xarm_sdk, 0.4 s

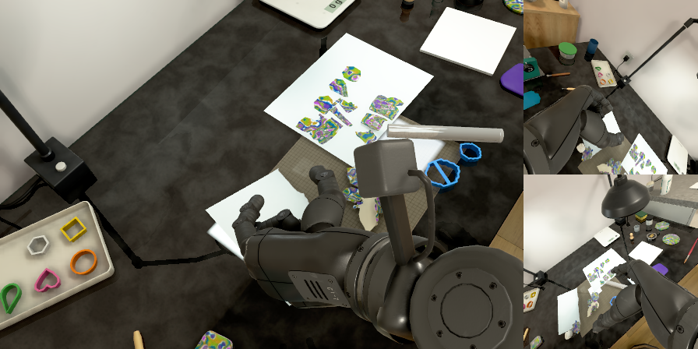R 481 -56 314, 17 76 -63, 88 -40 -25, 96, tips 15 -12 123, 21 106 124, 4 106 125, -13 107 122, -28 104 102. L 447 335 341, 82 -31 -49, -16 -93 32, 33, tips 15 -11 125, 15 -74 126, 6 -44 74, -10 -40 66, -21 -39 60. Camera 253 416 713, 51 -17 -85, -43 -90 -8
right.set_servo_cartesian([480.6, -55.9, 314.3, -158.3, -47.5, 49.4])
right.set_gripper_position(850)
right.move_thumb(14.9, -12.0, 123.1)
right.move_index(21.1, 105.6, 124.2)
right.move_middle(3.9, 106.3, 125.3)
right.move_ring(-12.5, 106.7, 121.6)
right.move_little(-28.1, 104.3, 102.2)
left.set_servo_cartesian([447.3, 334.8, 340.9, 146.3, -54.1, 18.5])
left.set_gripper_position(290)
left.move_thumb(15.2, -11.2, 124.9)
left.move_index(15.2, -74.1, 125.6)
left.move_middle(6.0, -43.8, 74.1)
left.move_ring(-9.8, -40.1, 66.3)
left.move_little(-20.9, -38.6, 60.0)

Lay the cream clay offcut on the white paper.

right.set_servo_cartesian([480.2, -56.2, 314.3, -158.4, -47.5, 49.5])
left.set_servo_cartesian([489.2, 274.5, 264.7, 160.8, -53.3, -4.4])
left.set_gripper_position(181)
left.move_thumb(15.2, -19.6, 124.9)
left.move_index(15.3, -69.5, 125.7)
left.move_middle(6.5, -44.0, 74.5)
left.move_ring(-9.5, -40.3, 66.2)
left.move_little(-20.7, -38.6, 59.7)
